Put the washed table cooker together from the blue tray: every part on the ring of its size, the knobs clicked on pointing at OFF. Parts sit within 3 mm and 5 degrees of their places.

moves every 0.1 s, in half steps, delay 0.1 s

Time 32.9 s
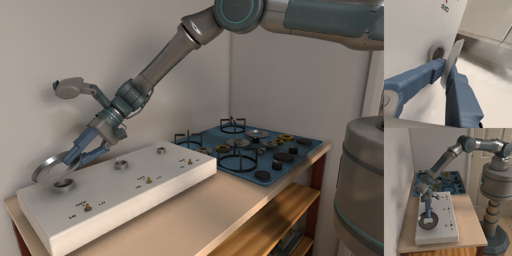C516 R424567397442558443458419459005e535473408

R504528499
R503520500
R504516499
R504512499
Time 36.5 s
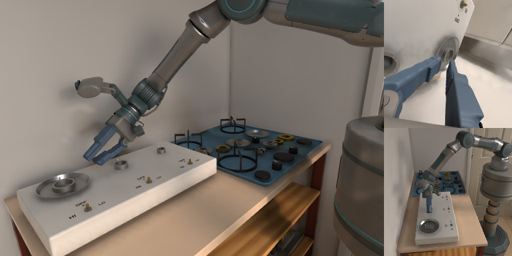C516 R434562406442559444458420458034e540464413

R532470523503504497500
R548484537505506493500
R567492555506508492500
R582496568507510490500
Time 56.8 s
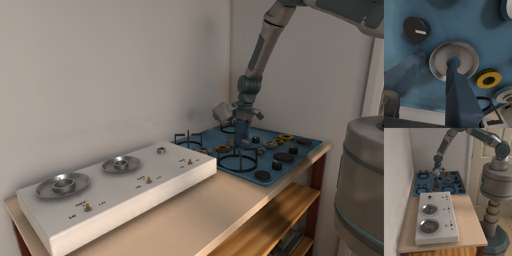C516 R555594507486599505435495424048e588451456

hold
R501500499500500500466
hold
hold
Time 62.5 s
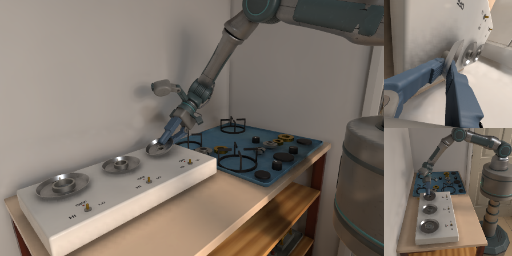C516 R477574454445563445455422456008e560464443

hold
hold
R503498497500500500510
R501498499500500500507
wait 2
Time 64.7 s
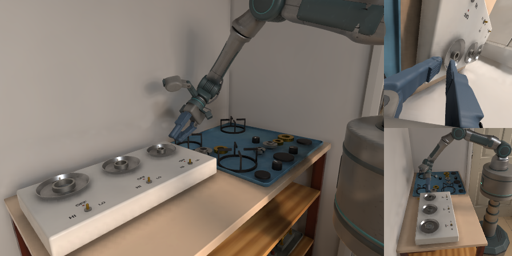C516 R486571463445563445455422456015e566463447

R503488500501502499540
R506480503503504497540
R511484506507512493540
R515498511512520489540
R515504513515524484524
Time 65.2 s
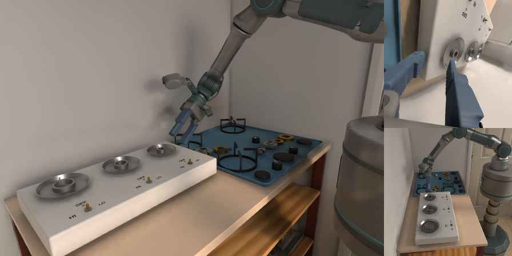C516 R488569464444567451450426456055e567456445

R516508515515528481500
R518510516514528479500
R521510516514528479500
R521510516512528478500
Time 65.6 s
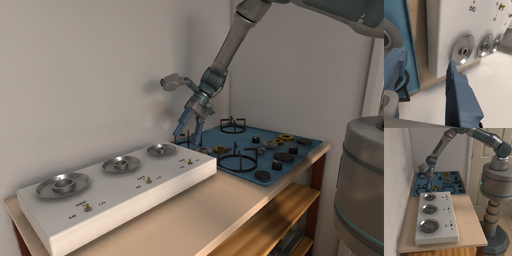C516 R491572468446578469432438461079e568448441

R522510515511530476500
R522510515509530478500
R522510515509528478500
R522510515508528476500
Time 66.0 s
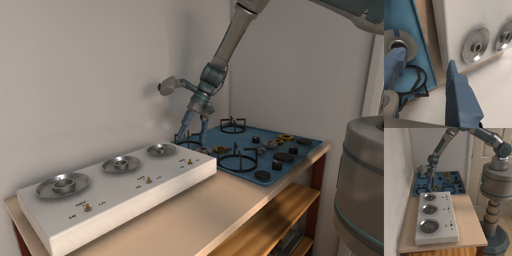C516 R495575471455588485416453473079e567444436

R521512514505528476500
R524514514505528476500
R524514514504528475500
R524514511502530476500
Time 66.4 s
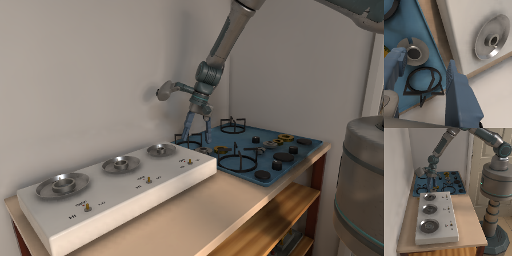C516 R499578474469595496406469489079e564444434

R524516514500530476500
R525514512500528476500
R522512512501526477500
R518508508501520483500
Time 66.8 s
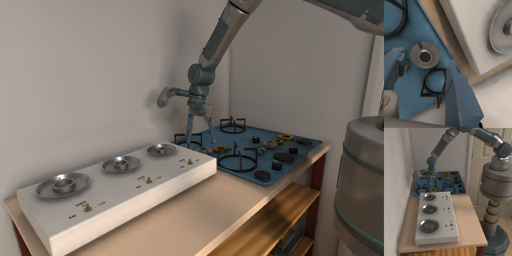C516 R503581477484599500401484507079e562447433

R513504505500514489500
R508500503
hold
R503498500500500500500
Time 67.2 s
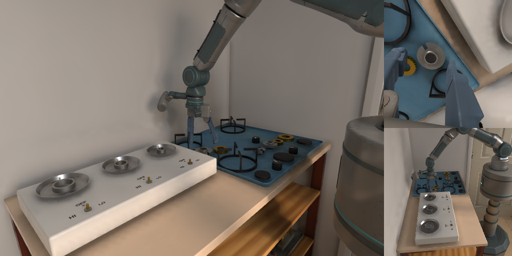C516 R505583478493600502402493517079e560449433

hold
hold
hold
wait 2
R506512500
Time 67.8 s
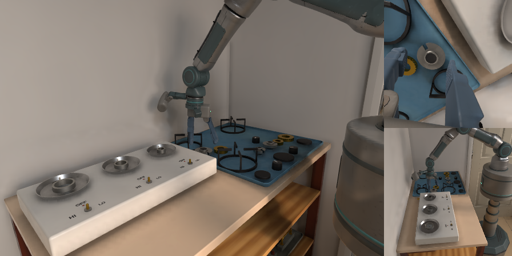C516 R505583478494600502402493517079e560450433

R508528500
R508542500
R503542500
R503534500
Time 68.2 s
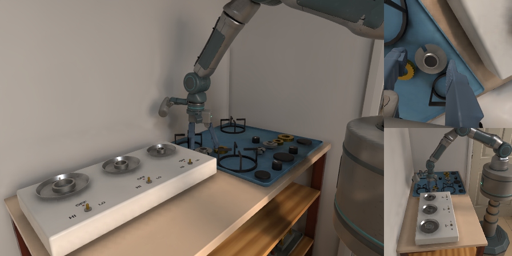C516 R506591478494600501402494517079e558455435

R501518499
R504508499
hold
hold
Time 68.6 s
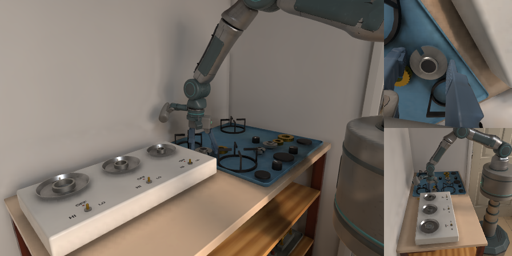C516 R506594478494600502402493517079e558457436

R501498499499500501488
hold
hold
hold
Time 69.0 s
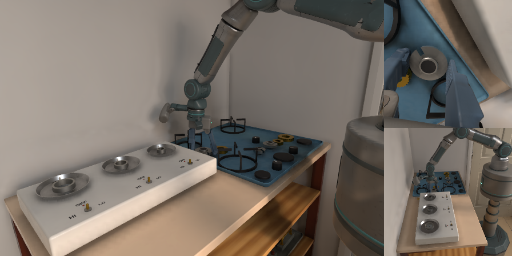C516 R506594478493600501402493517071e558457436

R504496499500500500494
hold
R503496500
hold
hold
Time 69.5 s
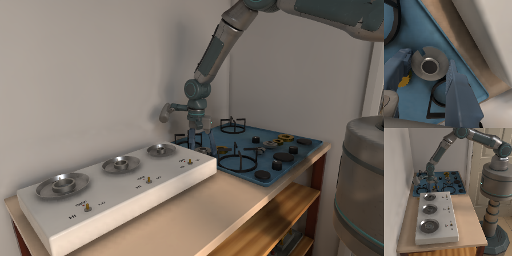C516 R506594479493600501402493517070e558457436

hold
R503484497
R503468497
R500444497500496500500
R498430491500492500500
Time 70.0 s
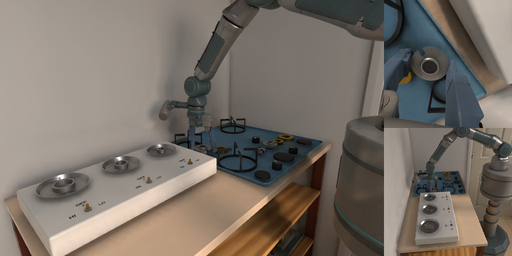C516 R506590478493600501402493517070e558455436

R492436486500484500500
R487452477500474500500
R483466472500468500500
R480468469500464500500
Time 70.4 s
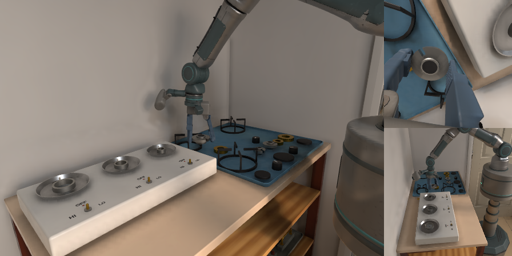C516 R503578474493600500400493500070e560446431

R481472468499462499500
R480472469500462500500
R480474469500464500500
R480476469500464500500
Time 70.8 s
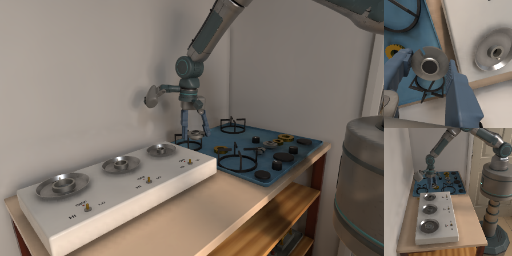C516 R498573468493600498404493473070e559443427

R480478469500464500500
R481478468500464500500
R483478470500466500500
R483478472497468500500
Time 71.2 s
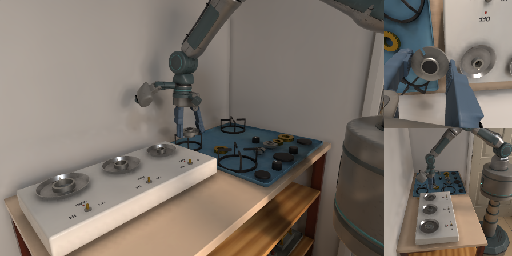C516 R494569462494600497414493449070e557442423

R487482480497474500500
R493488487500484500500
R499492493
R502494496500498500500
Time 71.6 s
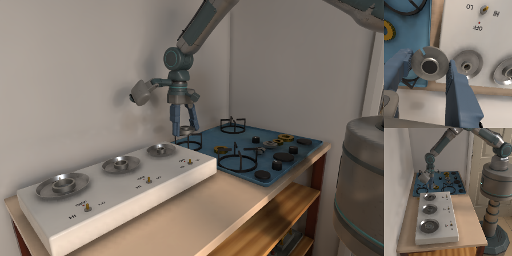C516 R491567459495600496422493438070e557442421

hold
hold
B500501500
B498510500
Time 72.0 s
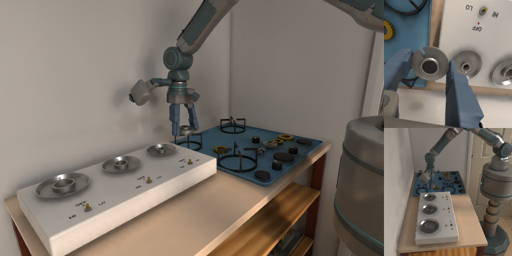C516 R491567458495600495422493438070e557441421

B494524500
B491539499
B490546500
B490544500
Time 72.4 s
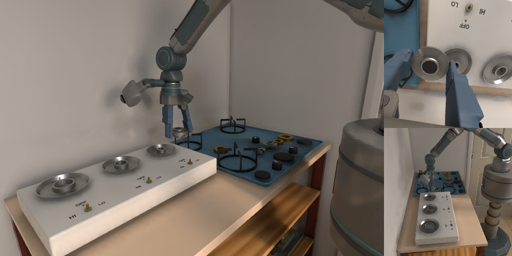C516 R481567448495600495422493438070e547441411

B492533500
B496517500
hold
hold
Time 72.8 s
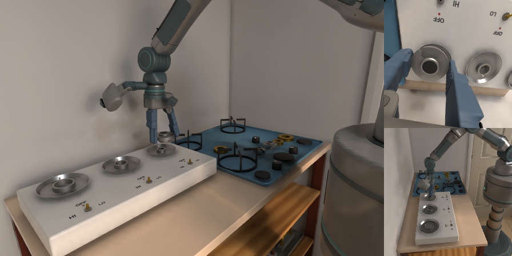C516 R475567442495600495422493438070e540441405

hold
hold
hold
hold
